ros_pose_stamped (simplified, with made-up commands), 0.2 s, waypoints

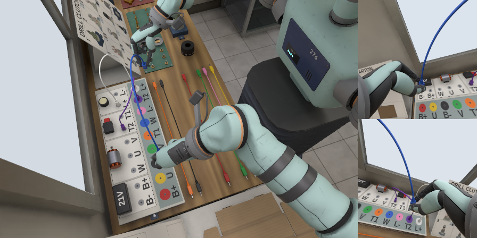R 566 -119 251, 16 40 -90, 96 -27 4, 1, tips 13 31 105, 13 50 106, 5 37 54. L 594 159 253, 21 -39 -90, -93 -37 -6, 1, tips 13 -30 105, 14 -49 106, 5 -37 53. Base. Camera 589 328 746, -11 -44 -89, -95 30 -3
right_pose: {position: {x: 0.5657, y: -0.1192, z: 0.2512}, orientation: {x: -0.775, y: -0.591, z: -0.189, w: 0.117}}
right_gripper: {position: 0.0005}
right_thumb: {thumb_x: 0.0129, thumb_y: 0.0306, thumb_z: 0.1047}
right_index: {index_x: 0.0129, index_y: 0.0503, index_z: 0.1064}
right_middle: {middle_x: 0.0054, middle_y: 0.0371, middle_z: 0.0539}
left_pose: {position: {x: 0.5939, y: 0.1587, z: 0.2531}, orientation: {x: 0.802, y: -0.552, z: 0.202, w: 0.105}}
left_gripper: {position: 0.0005}
left_thumb: {thumb_x: 0.0131, thumb_y: -0.0301, thumb_z: 0.1046}
left_index: {index_x: 0.0138, index_y: -0.0491, index_z: 0.1064}
left_middle: {middle_x: 0.0052, middle_y: -0.0373, middle_z: 0.0533}
base: {forward: 0.0000, left: 0.0000, turn_left: 0.000}

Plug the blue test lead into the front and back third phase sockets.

right_pose: {position: {x: 0.5875, y: -0.0916, z: 0.2664}, orientation: {x: -0.769, y: -0.572, z: -0.238, w: 0.158}}
right_gripper: {position: 0.0000}
right_thumb: {thumb_x: 0.0139, thumb_y: 0.0435, thumb_z: 0.0997}
right_index: {index_x: 0.0149, index_y: 0.0363, index_z: 0.1015}
right_middle: {middle_x: 0.0054, middle_y: 0.0381, middle_z: 0.0531}
left_pose: {position: {x: 0.6368, y: 0.1393, z: 0.2663}, orientation: {x: 0.797, y: -0.529, z: 0.253, w: 0.145}}
left_gripper: {position: 0.0000}
left_thumb: {thumb_x: 0.0151, thumb_y: -0.0449, thumb_z: 0.0996}
left_index: {index_x: 0.0160, index_y: -0.0337, index_z: 0.1005}
left_middle: {middle_x: 0.0051, middle_y: -0.0373, middle_z: 0.0531}
base: {forward: 0.0001, left: 0.0006, turn_left: 0.000}
